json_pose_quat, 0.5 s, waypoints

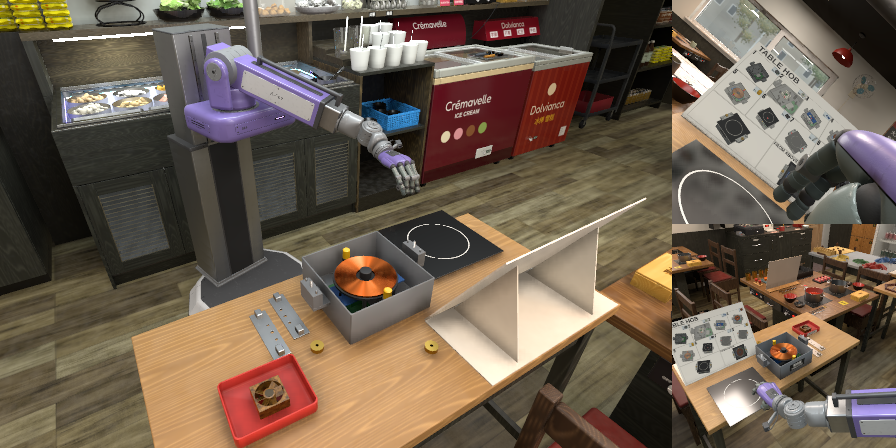R 694 155 106, 51 -15 -85, 81 -24 53, 44, tips 15 16 122, 21 77 123, 4 72 123, -12 73 120, -28 81 107. Base. Camera 1284 -753 668, -59 60 -54, 71 70 0
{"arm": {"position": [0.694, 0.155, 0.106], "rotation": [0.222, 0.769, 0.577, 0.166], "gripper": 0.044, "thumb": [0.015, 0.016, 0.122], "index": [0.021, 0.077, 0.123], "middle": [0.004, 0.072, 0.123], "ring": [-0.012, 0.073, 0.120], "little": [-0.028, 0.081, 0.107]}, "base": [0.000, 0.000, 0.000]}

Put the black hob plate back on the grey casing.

{"arm": {"position": [0.690, 0.155, 0.074], "rotation": [0.365, 0.713, 0.535, 0.269], "gripper": 0.022, "thumb": [0.015, 0.028, 0.122], "index": [0.021, 0.064, 0.123], "middle": [0.004, 0.065, 0.123], "ring": [-0.012, 0.065, 0.120], "little": [-0.027, 0.070, 0.108]}}
